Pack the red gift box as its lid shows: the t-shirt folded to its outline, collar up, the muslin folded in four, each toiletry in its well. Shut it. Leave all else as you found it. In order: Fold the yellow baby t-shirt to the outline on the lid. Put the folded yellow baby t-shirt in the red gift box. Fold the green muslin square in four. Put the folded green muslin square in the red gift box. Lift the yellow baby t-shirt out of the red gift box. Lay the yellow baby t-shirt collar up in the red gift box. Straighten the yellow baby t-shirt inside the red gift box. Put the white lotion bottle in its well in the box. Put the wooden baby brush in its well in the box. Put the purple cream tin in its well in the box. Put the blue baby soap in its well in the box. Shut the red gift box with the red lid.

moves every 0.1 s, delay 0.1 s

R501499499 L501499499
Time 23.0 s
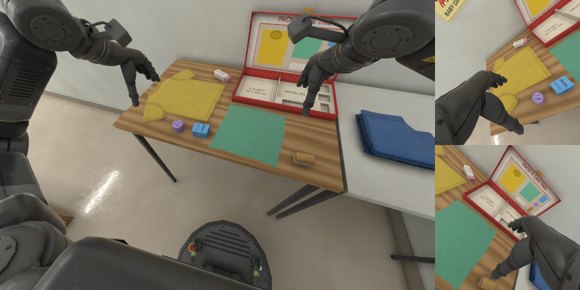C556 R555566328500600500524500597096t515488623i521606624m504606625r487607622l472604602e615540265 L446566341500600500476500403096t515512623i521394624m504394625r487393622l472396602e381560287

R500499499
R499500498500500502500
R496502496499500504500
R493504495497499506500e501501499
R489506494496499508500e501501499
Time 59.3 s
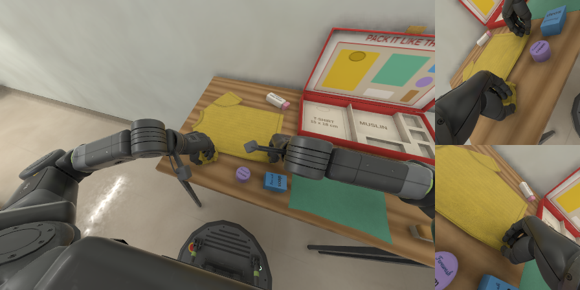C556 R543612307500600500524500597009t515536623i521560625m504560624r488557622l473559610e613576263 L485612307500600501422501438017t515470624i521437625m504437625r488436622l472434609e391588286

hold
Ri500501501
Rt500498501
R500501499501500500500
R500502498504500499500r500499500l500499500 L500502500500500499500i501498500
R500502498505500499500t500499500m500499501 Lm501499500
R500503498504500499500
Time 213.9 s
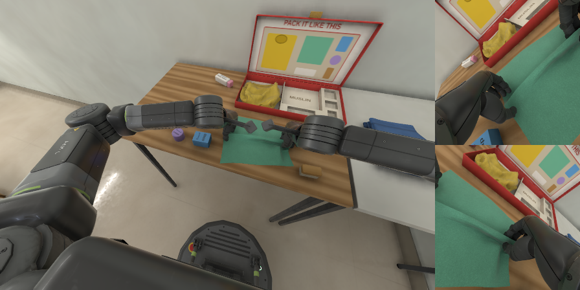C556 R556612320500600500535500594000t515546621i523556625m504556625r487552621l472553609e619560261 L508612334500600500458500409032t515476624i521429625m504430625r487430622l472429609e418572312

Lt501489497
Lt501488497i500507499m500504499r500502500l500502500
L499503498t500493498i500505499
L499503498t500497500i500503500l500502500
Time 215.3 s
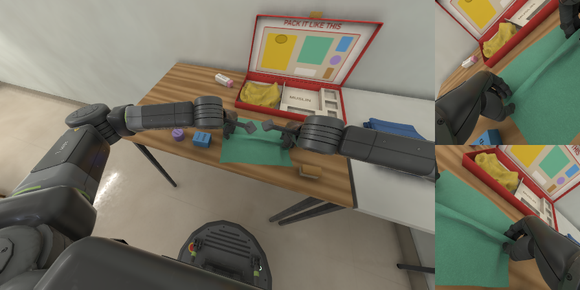C556 R556612319500600500535500594000t515546621i523556625m504556625r487552621l472553609e619560260 L508612334501600501458501409017t515468623i521436624m504435625r487435622l472433609e418572312

Lt502481494i500508498m500504499
hold
Lt501494498m500502500r500501500l500501500
Lt500498500i500502500r500502500l500502500
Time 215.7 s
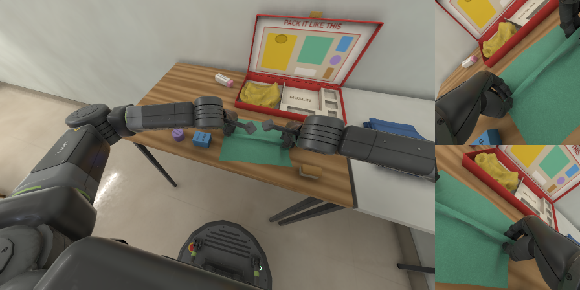C556 R556612319500600500535500594000t515546621i523556625m504556625r487552621l472553609e619560260 L508613334500600501458501409000t517455620i521441623m504438623r487439622l472436609e418572312

Lt499502501i500501500m500500501
Lt499504502i500500501l501502500
Lt499506502i500499501m500499501r500501500
Lt499506502i500498501r500501500
Lt500505502l500501500
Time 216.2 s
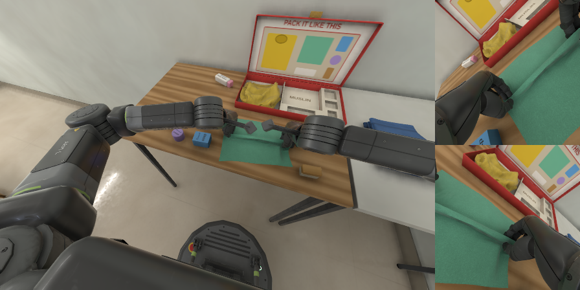C556 R556612319500600500535500594000t515546621i523556625m504556625r487552621l472553609e619560260 L508612334501600501458501409004t516459622i521441624m504439624r487441622l473439609e418572312

Lt500504501i500497501r500501500
Lt500504501m500498501
L499504498501500500500
L499503498502500499500t500504501i500497501
L498503498503500499500
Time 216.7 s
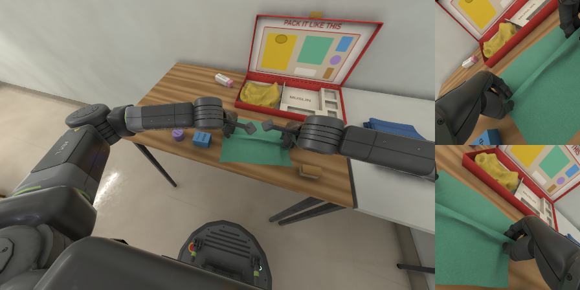C556 R556612319500600500535500594000t515546621i523556625m504556625r487552621l472553609e619560260 L508612334501600502458502409007t515462622i520440624m504438624r487442622l473440609e418572312

L499503498503500499500t500503501m500499501
L499504499t500499500i500501500m500501500
L499504499t501493498i500504499m500502499
Lt502485495i500509498m500504499
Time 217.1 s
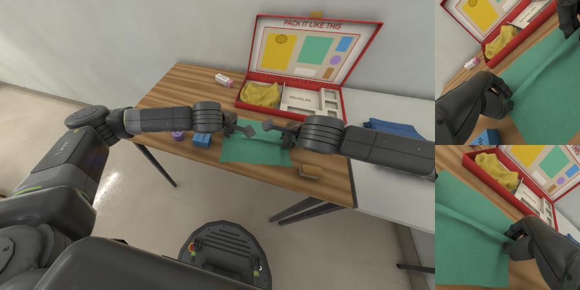C556 R556612319500600500535500594000t515546621i523556625m504556625r487552621l472553609e619560260 L508612334502600505458506409008t515462622i520439624m504438625r487442622l473440609e417573311

L499503499t503479491i500512496m500506498
Lt502481491i500511496m500506498l500501500
L499503498t502481491i499512496r500501500l500502500
Lm500504499r500502500
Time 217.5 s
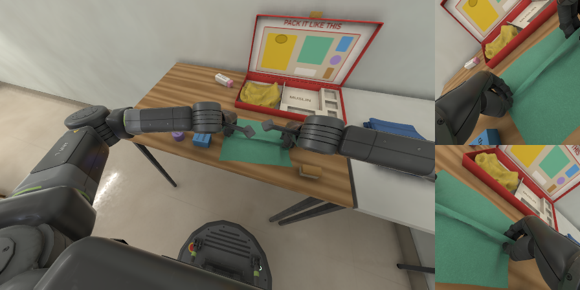C556 R556612319500600500535500594000t515546621i523556625m504556625r487552621l472553609e619560260 L508612334502600505458506409000t517455621i521441624m504443623r487442622l473440609e417573311

L499504499i499513495l500502500
Lt502480490i500514495m501505498r500502500
Li500515495
Ll500501500
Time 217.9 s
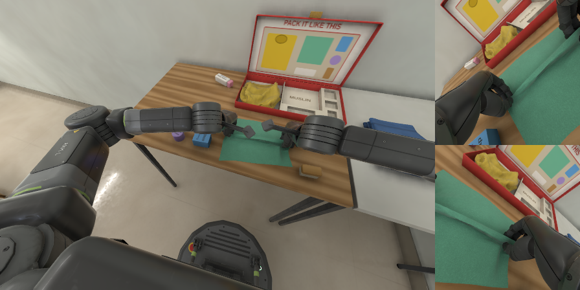C556 R556612319500600500535500594000t515546621i523556625m504556625r487552621l472553609e619560261 L508612334503600506458506409000t517455621i521441624m504443623r487444622l472442609e417573311

L499503499m500505498r500501500
Ll500501500
Lt502479489r500501500
Li499515494m500505498l500501500
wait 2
R500497499 L499501499
R500494499 L499498499
R499492500r500499500 L499495499
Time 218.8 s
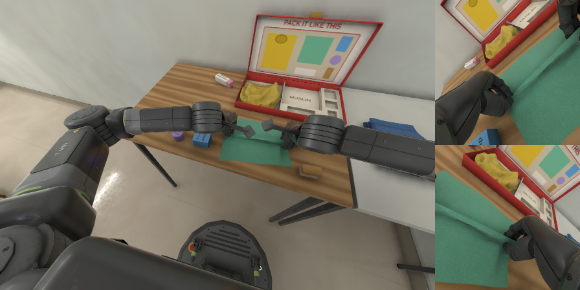C556 R556611319499600500535500594000t515546621i523556625m504556625r487552621l472553609e619560260 L507612334502600505458505409000t517455621i521441625m504444624r487446622l472444609e417573311

R499490499 L500492499
R499489499 L500489499r500501500
R500489499 L500489499
R500489499 L500489499
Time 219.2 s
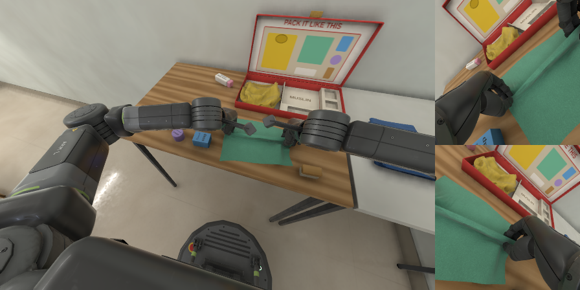C556 R556608319500600500535500594000t515547621i523556625m504556624r487551621l472553609e619559260 L507609334502600505458505409000t516455621i521441625m504445623r487446622l472444609e417572311

R499489499 L500489499
R499489499 L500489499
R499490499 L500489499
R500490499 L500490499
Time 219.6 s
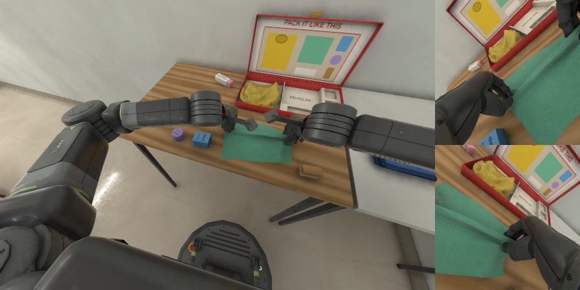C556 R556604319500600500535500594000t515547621i523556625m504556624r487551621l472553609e619557260 L507605333502600505458505409000t516455621i521441625m504445623r487447622l472444609e417570312

R500490500 L500490499
R500491500 L500492499
R499492500 L500492500
R499495499
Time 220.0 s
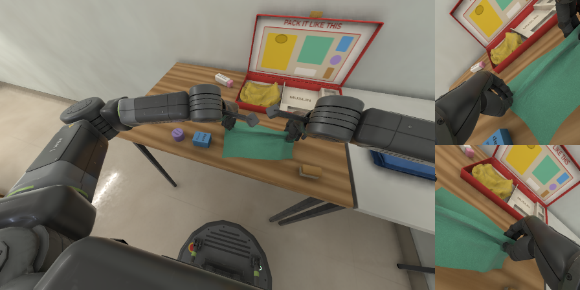C556 R556601319500600500535500594000t515547621i523556625m503556624r487551621l472553609e619555261 L508602333502600505458505409000t516455621i521441625m504445623r487447622l472444609e418568313

hold
hold
hold
hold
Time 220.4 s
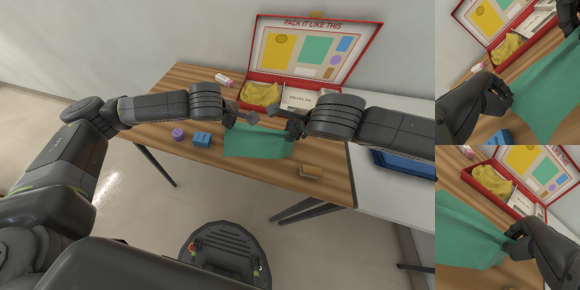C556 R556600319500600500535500594000t515547621i523556625m503556624r487551621l472553609e619555261 L508601334502600505458505409000t516455621i521441625m504445623r487447622l472444609e418568313

R500495498 L499494498
R500490498 L499489497
R499486497 L499486497
R499485497e499490501 L499486497
R499484497e500489500 L499484497
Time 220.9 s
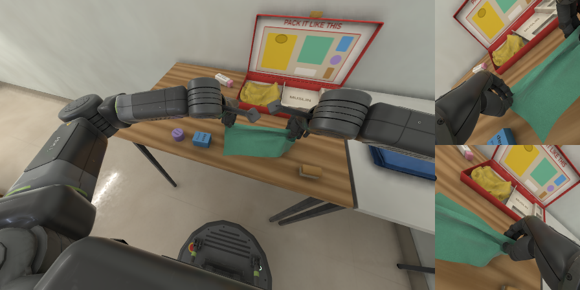C556 R556597319499600500535500594000t515547621i523556625m503556625r487551621l472553609e619554261 L507598333502600505458505409000t516455621i521441625m504445623r487447622l472444609e418566313

R499484497 L499482496
R499483496 L499481496
R498483494 L499483495e501488502
R497485491500499500500 L498484492
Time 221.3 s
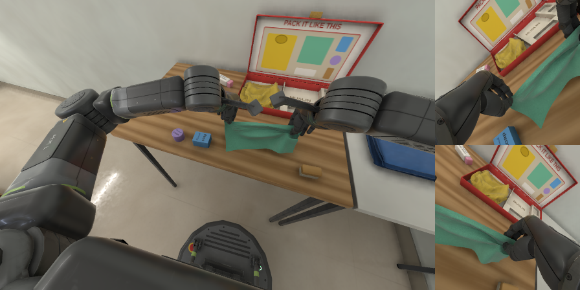C556 R556591318499600500535500594000t515547621i523556625m504556624r487551621l472553609e619550261 L507591332502600505458505409000t516455621i521441625m504445623r487447622l472444609e419563314

R497487488500498500500 L496487488499500500500
R496489486500497500500 L494488486498500501500
R496489486 L495488486
R496489486500498499500 L495489487498500501500
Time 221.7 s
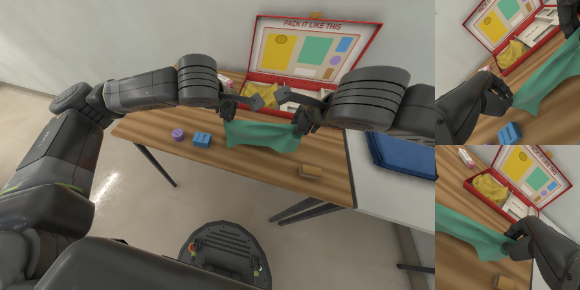C556 R555586314499600500532500595000t515547621i523556625m503556624r487551621l472553609e620547260 L506586328502600504458504409000t516455621i521441625m504445623r487447622l472444609e419559314

R496489486500498499500 L495489487
R496490487500497500500 L495490488
R497491488 L496490488499501501500
R497492489499498500500 L496491489498501501500
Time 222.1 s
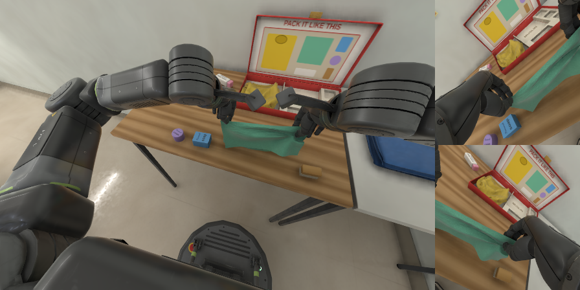C556 R553582308500600500529500596000t515547621i523556625m503556624r487551621l472553609e620545259 L504582323501600502458502409000t516455621i521441625m504445623r487447622l472444609e419557315

R498493491 L497492490
R498495494500499500500 L497495494
hold
hold
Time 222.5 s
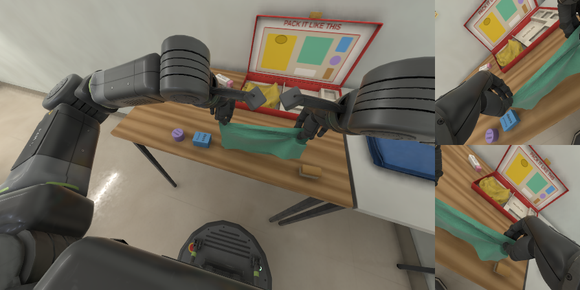C556 R552579305500600500527500596000t515547621i523556625m503556625r487551621l472553609e620544259 L503579319500600500457500410000t516455621i521441625m504445623r487447622l472444609e419555315

hold
hold
hold
hold
